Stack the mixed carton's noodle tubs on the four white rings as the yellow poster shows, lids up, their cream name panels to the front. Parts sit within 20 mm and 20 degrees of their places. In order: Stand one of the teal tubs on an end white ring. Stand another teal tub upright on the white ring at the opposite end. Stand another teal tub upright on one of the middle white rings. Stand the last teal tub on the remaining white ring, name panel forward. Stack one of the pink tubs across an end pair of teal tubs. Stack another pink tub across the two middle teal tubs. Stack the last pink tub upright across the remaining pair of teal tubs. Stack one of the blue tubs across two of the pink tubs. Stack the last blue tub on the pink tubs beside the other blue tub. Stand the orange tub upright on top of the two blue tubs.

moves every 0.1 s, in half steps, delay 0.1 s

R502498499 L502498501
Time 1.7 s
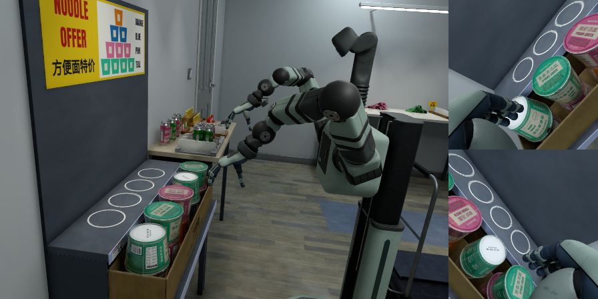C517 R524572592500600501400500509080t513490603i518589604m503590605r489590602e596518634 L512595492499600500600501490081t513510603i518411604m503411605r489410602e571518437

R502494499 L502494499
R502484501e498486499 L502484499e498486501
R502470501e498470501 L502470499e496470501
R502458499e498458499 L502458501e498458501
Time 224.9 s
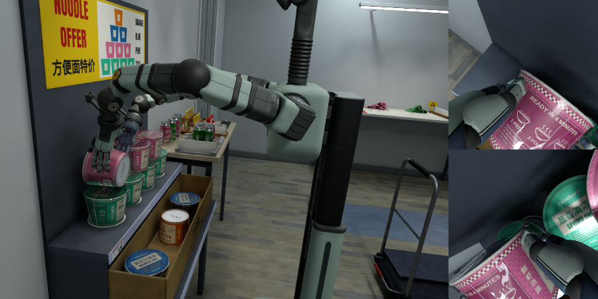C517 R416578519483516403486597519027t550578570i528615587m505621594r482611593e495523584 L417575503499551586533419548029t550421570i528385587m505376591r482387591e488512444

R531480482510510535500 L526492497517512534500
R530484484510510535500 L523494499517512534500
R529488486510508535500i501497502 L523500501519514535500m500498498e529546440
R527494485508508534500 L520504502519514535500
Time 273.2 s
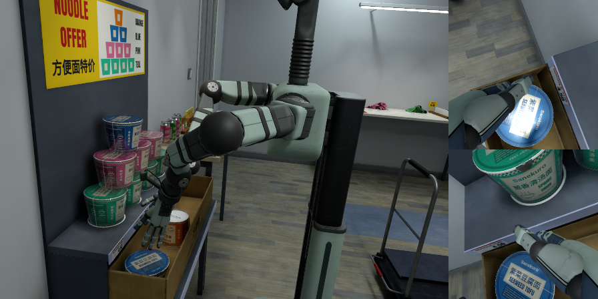C517 R459626487492538408436569534036t558574573i528618584m505627588r481620585e494534563 L455625474451556567496422562036t558426573i528382584m505374589r482380584e506535413

R512552489498492506500e508568502 L515550486500490500500
R507524496e506530494 L508524494500494500500
Re502510492
R502498501
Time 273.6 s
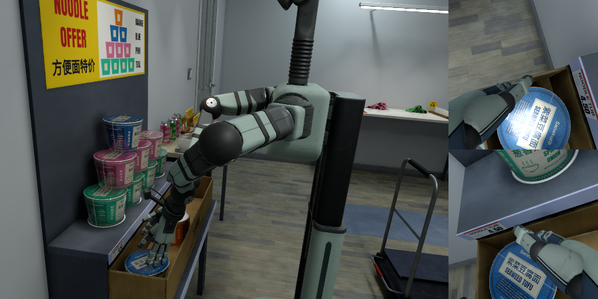C517 R461636484496536407432567530036t558574573i528618584m505627588r481620585e495549563 L457634471447556563492422562036t558426573i528382584m505374589r482380584e506541413

hold
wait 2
L501496502
R501498504 L499496504
hold
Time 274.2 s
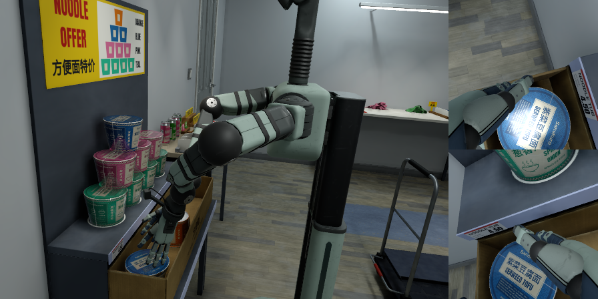C517 R461636484495536407432567530036t558574573i528618584m505627588r481620585e495549563 L457634471447556563491422562036t558426573i528382584m505374589r482380584e506541413

R501498502
hold
hold
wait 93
R494500500507498496500e501504504 L502502499502496499500
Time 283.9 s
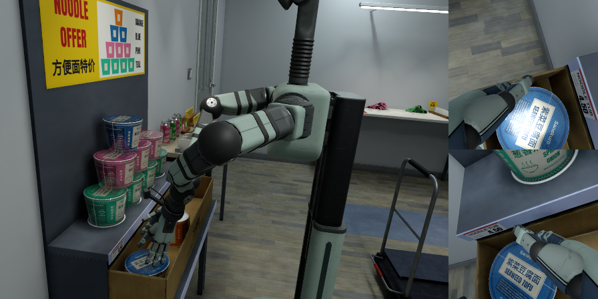C517 R461636484495536407432567530036t558574573i528618584m505627588r481620585e495548563 L457634471447556563492422562036t558426573i528382584m505374589r482380584e505541414

R485502500514498490500 L504506495504492495500
R478508495520498483500e505504478 L499510496505488489500
R478514489522496482500e509512463 L496516501504486487500
R484524491519496485500e514524467 L495526503503490490500
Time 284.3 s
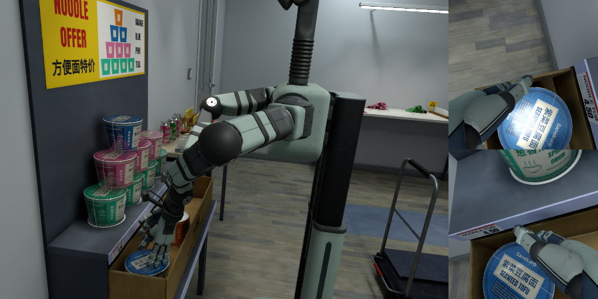C517 R458637484500545411437569535036t558574573i528618584m505627588r481620585e496549562 L457635471446557562485421559036t558426573i528382584m505374589r482380584e505541414

R493530496511498491500e514538475 L498532501502494494500
R498536499506500495500e516546482 L500536500
R502540501e518546482 L503540503
R504540501 L503540503500502500500
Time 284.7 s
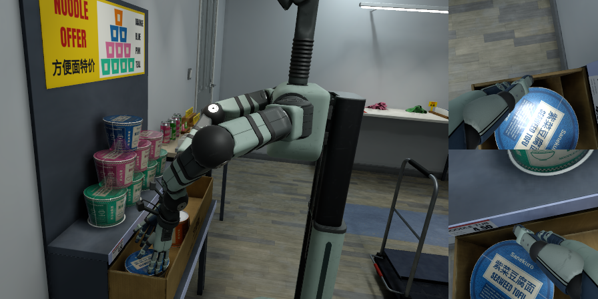C517 R455643482505553415442571541036t558574573i528618584m505627588r481620585e498556556 L456641470446559560478421557036t558426573i528382584m505374589r482380584e502544417

R504536501 L502536501500504500500
R502522501 L498524499500510500500
R502510499 L498512499500518500500
R505502497 L496502501500522500500i500500499
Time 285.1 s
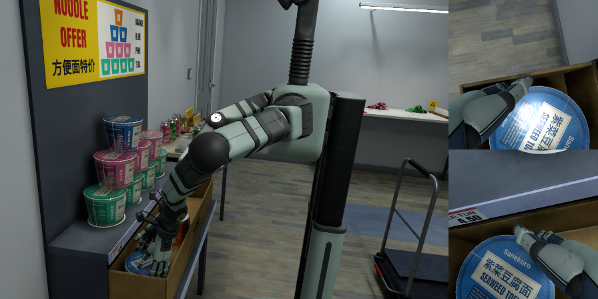C517 R455652482505553415442571541036t558574573i528618584m505627588r481620585e502563554 L456650471448559562480421558036t558426573i528382584m505374589r482380584e500548420

R506500495i500498502m500502497r500502497 L495498503499520502500i501498497m500497496
R506498495i500495505m500499501r500499501 L497496503499514502500i500501500m500500499r500503503
R506498495i499492507m500496504r501496504 L499498504500510500500i500503503m500504503r500506506
R506498495i499490508m500494506r501494505 L499498504i499505504m500506505r501509508
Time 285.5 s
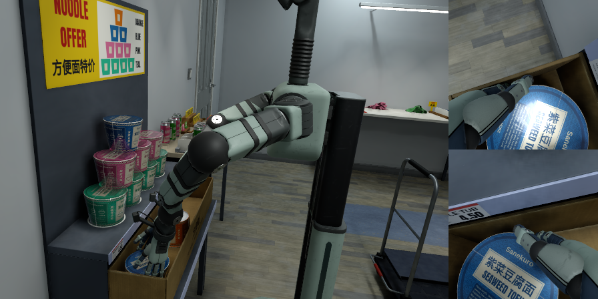C517 R456653481505553416442571541035t558574573i528616585m505627588r481619585e503563552 L455650471457559569488421560035t558426573i528383585m505374589r482381585e500548420

Ri500500501m500494505r501494504 L500498506500502500500i500498497m500494493r501511508
R506496495i500501499m500506493r500495503 Li501493492r502513508
Ri500499500m500506493r499507493 Li501495494m500495494r500498498
Rt499501500i499496503m500505495r499507493 L498494506i500498497m500499499r500499499
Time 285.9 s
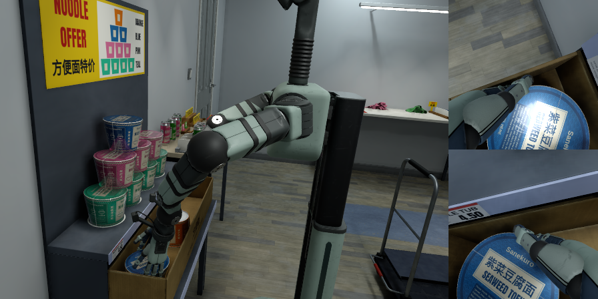C517 R456653481505554416442570542031t558574573i528614588m505621594r482611593e503563552 L455651471459559569489422561034t558426573i528385587m505374589r482389592e499548420

R507494496t498502499i499495504m500501498r500506494 L498492506t499500500i500501500m500502502r500501501
R507486498t496503499m500499500r500501498 L500486506t499499500m500502501r501506505
R507478498t497502499i500497501 L500478506t498499500
R507476496t497502499i500498501e493492508 L498474506t498498499m500503503
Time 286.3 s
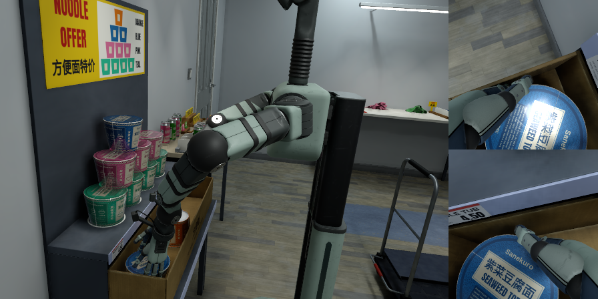C517 R456652481504554416442570542029t556575572i527611591m505623593r482614590e502562552 L455650471460560569489422561034t557426573i528384586m505375590r482386589e500547420

R506476495t497502499i500498501e495496511 L498474508t499500500m500505505
R507484496t497502499 L498480508t499499499m500506505
Lt498499499
Rt498501499 Lt497498499r502506504
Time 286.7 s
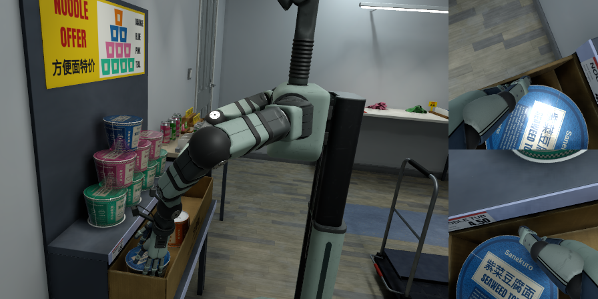C517 R456648481504554416442570542026t553577571i527611591m505621594r482613591e500560555 L455646471460560569489422561031t556425572i528384587m505378593r482387590e500545419

Lt497498499i500498498m500505504
Ri499498501 Lt497498499r502506504
R508496494i499498501 Lr502507505
Ri499498501 Lt498499499i500500499
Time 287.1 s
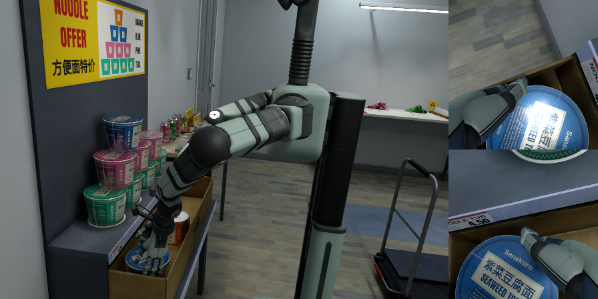C517 R456648481504554416442570542024t550579570i528611591m505621594r482613591e500560555 L455646471460560569489422561028t552423571i528384586m505380594r482388591e501545419

Ri499498501
Ri499498501 Lm499504504
Ri499498501
Ri499498501
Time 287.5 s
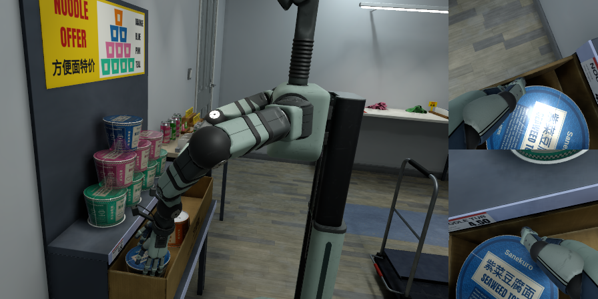C517 R456648481504554416442570542024t550579570i527611591m505621594r482613591e500560555 L455646471460560569489422561026t550421570i527385588m505380594r482389591e501545419

Ri499498501 Lm500504503r502506505
hold
hold
hold
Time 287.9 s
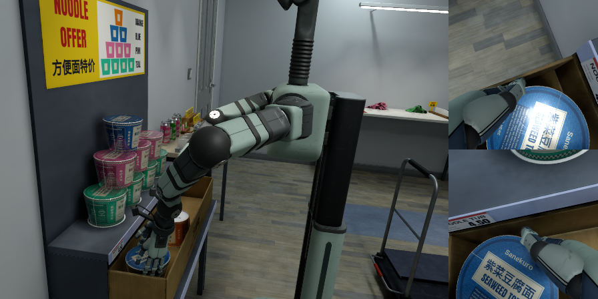C517 R456648481504554416442570542025t550579570i527611591m505621594r482613591e500560555 L455646471460560569489422561026t550421570i527386588m504380595r482389592e501545419

hold
Li500498498
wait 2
R508494494 L497492510m499503502r503506504
R508478494 L497476510
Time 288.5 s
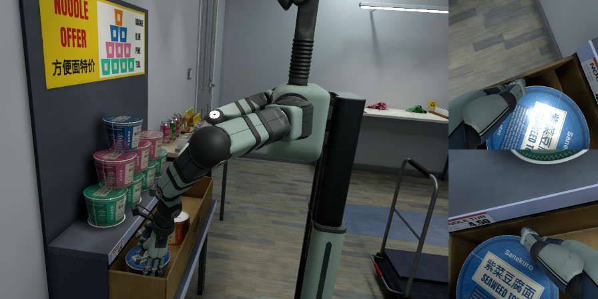C517 R456648481504554416442570542025t550579570i527611591m505621594r482613591e500560555 L455646471460560569489422561026t550421570i527385587m505380595r482389592e500545419

R507458496 L497452510
R508432502498496499500 L497426516e514470483
R509414513498492499500 L500410527503496503500e513468485
R508406530498488499500 L502404542501490502500
